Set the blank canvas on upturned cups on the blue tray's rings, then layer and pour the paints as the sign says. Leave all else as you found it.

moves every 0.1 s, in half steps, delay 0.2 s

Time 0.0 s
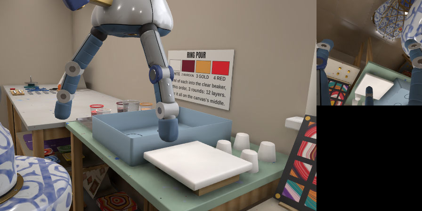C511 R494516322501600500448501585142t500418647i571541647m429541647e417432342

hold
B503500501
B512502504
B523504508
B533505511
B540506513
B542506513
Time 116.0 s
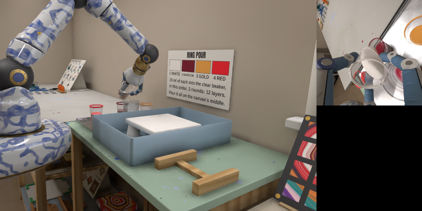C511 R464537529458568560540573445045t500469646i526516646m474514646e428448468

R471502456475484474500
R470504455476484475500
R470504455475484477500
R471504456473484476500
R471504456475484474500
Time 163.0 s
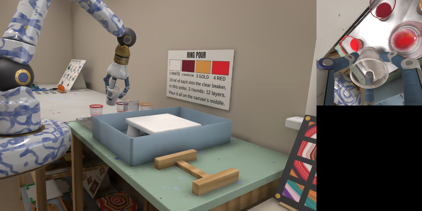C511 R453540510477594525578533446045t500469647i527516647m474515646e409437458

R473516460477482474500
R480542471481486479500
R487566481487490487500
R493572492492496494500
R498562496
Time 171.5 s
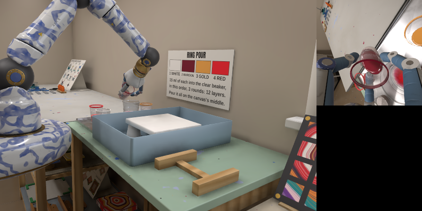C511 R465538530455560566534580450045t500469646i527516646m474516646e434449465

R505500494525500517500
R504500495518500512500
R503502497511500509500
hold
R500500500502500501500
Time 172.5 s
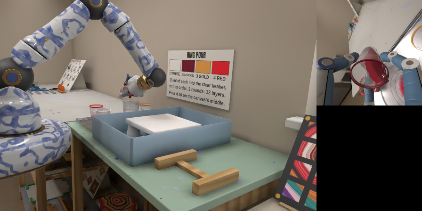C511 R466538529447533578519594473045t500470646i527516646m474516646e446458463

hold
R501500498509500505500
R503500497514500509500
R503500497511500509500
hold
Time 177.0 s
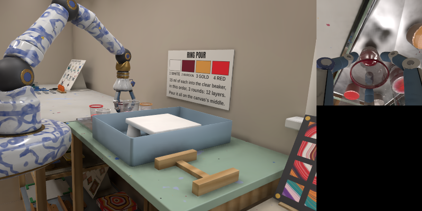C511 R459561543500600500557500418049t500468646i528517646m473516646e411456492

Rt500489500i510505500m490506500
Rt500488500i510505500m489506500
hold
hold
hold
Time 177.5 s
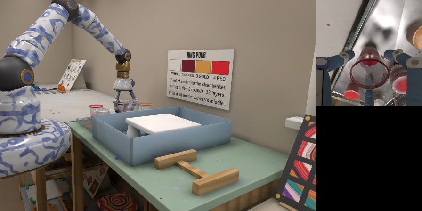C511 R459561543500600500557500418069t500457646i537522646m464521646e411456492

hold
hold
R500488500
R500474500
R500450500
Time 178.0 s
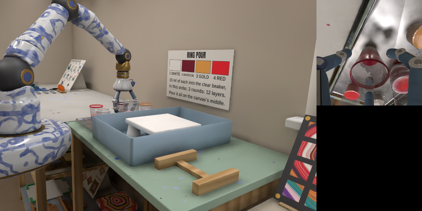C511 R459561543500600500557500418077t500453646i540523646m460523646e411456492

R503430500
R517418498500494500500
R532422498500486500500
R557446500500478500500
R577476498500470500500
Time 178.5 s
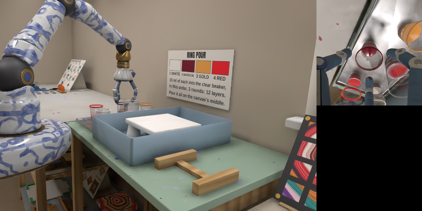C511 R460547543500600500558500418077t500453646i540523646m460523646e410452487

R589504498500466500500
R588520499500466500500
R575530499500470500500
R557536500502476501500
R531532500
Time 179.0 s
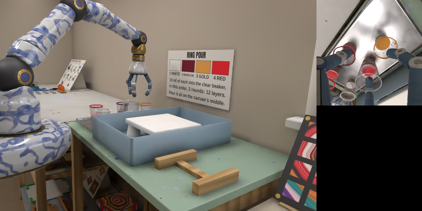C511 R479542542500600500577500436077t500453646i540523646m460523646e422458489

R513526500501496498500
R503514500
hold
hold
hold
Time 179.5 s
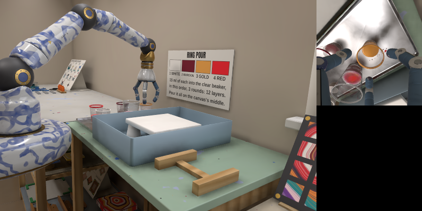C511 R487549542500600500584500445077t500453646i540523646m460523646e428464491

R500510500
R500524500
R502542501
R502552501t500503500i498499500m502499500e503520515
R502546501t500505500i496498500m504498500
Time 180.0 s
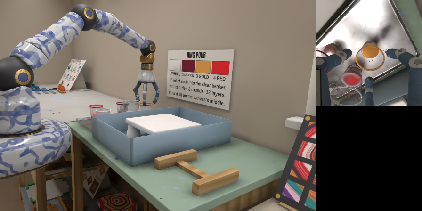C511 R487551542500600500584500445077t500453646i540523646m460523646e429465491

R500532500
R501516498t500504500i496498500m504498500
Ri497498500m503498500
Rt500506499i492495499m508495499
Rt500504500i497498500m503498500
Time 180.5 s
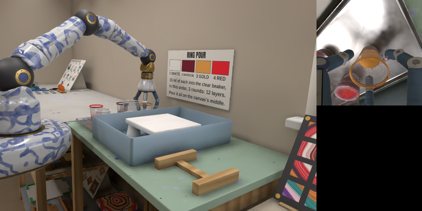C511 R488561543500600500584500445068t500458646i536521646m463521646e430468494

Rt500504500i496498500m504498500
Rt500503501i497498501m503498501
Rt500504501
Rt500504500i496498500m504498500
Rt500505500i495497500m504498500
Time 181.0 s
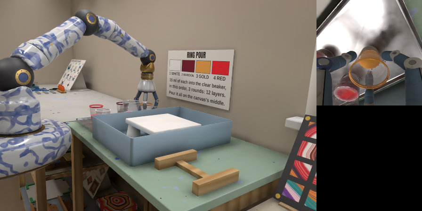C511 R488561543500600500584500445055t500464646i530518646m469518646e430468494

Rt500501500i499500500m505497500
hold
Rt500504499i496497499m503499499
Rt500508498i491494497m506497498
Rt500511497i487492495m510494496
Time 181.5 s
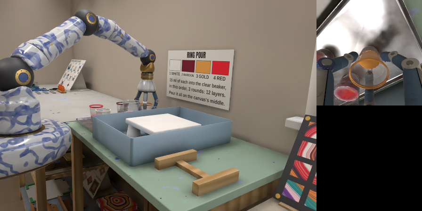C511 R488561543500600500584500445048t500467647i528517647m474515647e430468494

Ri487492495
Rm510494496
Ri489492496
hold
hold
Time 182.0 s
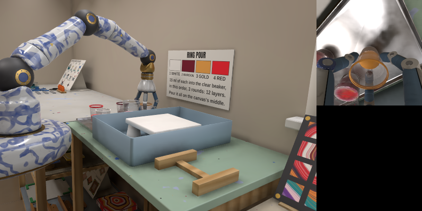C511 R488561543500600500584500445045t500469647i526516646m474515646e430468494

hold
hold
hold
R500486500
R500470500
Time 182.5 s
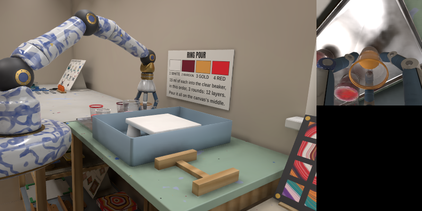C511 R488561543500600500584500445045t500469647i527516646m475515646e430468494

R498448499502500501500
R495430496503500503500
R488420493508504509500
R482420488511510514500
R475440483518514519500
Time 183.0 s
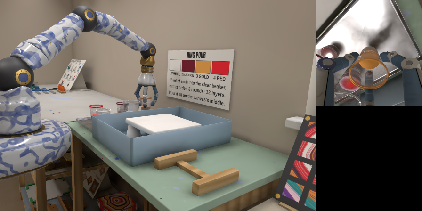C511 R487552542499600501584501445045t500469647i527516646m475515646e428465491

R470464480522514523500
R468484479525516526500
R468496479525516526500
R466500478524516527500
R466500478524516527500
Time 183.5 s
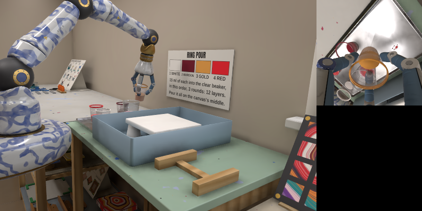C511 R480539539483597519575525438045t500469647i527516646m475515646e428454480

R466500478525516526500
R466500478525516526500
R469500478525516526500
R472500480525514526500
R478500482525510526500
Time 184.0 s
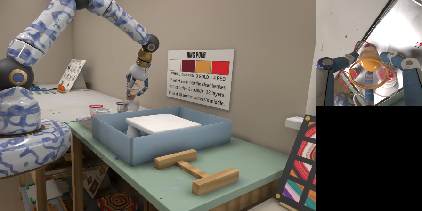C511 R471538534467584543556554438045t500469647i527516646m475515646e429449469

R486500486528508525500
R493502489531504525500
R499502492532502524500t500510497i488492496m511494496
R502502494531500522500
R505502494531500522500
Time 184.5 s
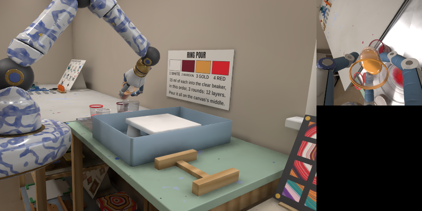C511 R465538530455561565535579450045t500469647i527516646m475515646e435449463

R505502494529500521500
R505500494526500519500
R504500495520500514500
R503500497514500509500
hold
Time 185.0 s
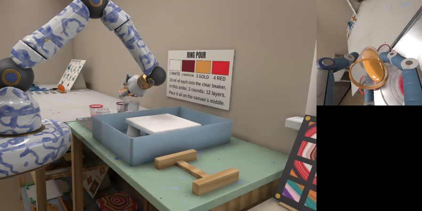C511 R466538529446533578519594473045t500469647i527516646m475515646e447458460

hold
hold
hold
hold
hold
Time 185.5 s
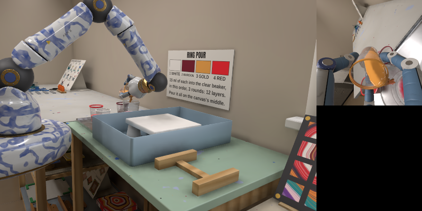C511 R466538529445526579515597479045t500469647i527516646m475515646e450461460

hold
hold
hold
hold
R500500500
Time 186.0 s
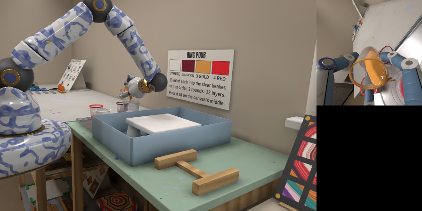C511 R466538529445526579515597479045t500469647i527516646m475515646e450460460

R500500500497500497500
R499500502493500497500
R497498503485500490500
R496498505479500485500
R492498507472500480500
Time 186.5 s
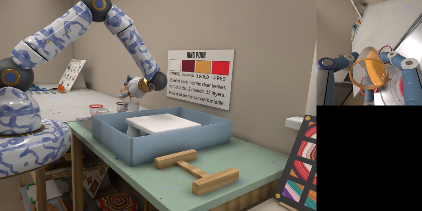C511 R466538529445529579516596476045t500469647i527516646m475515646e449460460

R495498506471500479500
R501496508469498478500
R508498509470494476500
R516498515472490475500e469488526
R523498516475488474500e476496530
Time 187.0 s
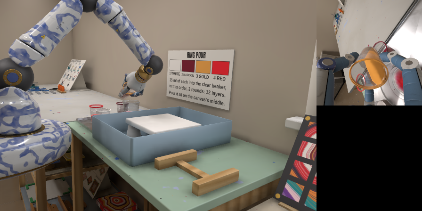C511 R465538530452555569532584455045t500469647i527516646m475515646e438452462

R526496519475488474500
R529496518475488474500
R528498520475486474500
R528500520476486475500
R526500519476486475500
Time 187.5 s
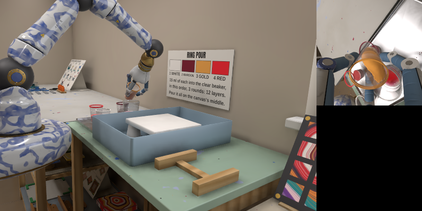C511 R472538534462579548554561442045t500469647i527516646m475515646e433451469

R526498519476488473500
R526498519476488473500
R526498519476486473500
R527500517475486474500
R526502519476488475500
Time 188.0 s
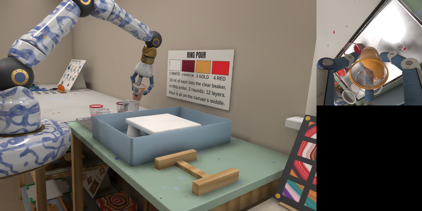C511 R479538538477594525572533439045t500469647i527516646m475515646e430454479

R526516519478488477500
R523534516479488478500
R515562510487492484500
R505582504
R501578498500500497500
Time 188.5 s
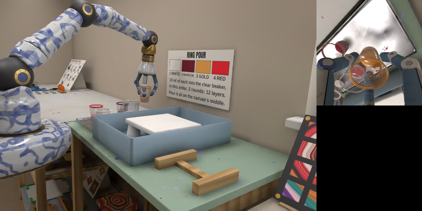C511 R487542542496600502583504445045t500469647i527516646m475515646e428462489

R500560500
R500540500
R500528500500500500500t500508498i491494497m508495497
R500514500t500503499i497498499m503498499
Rt500499500i501500500m499500500
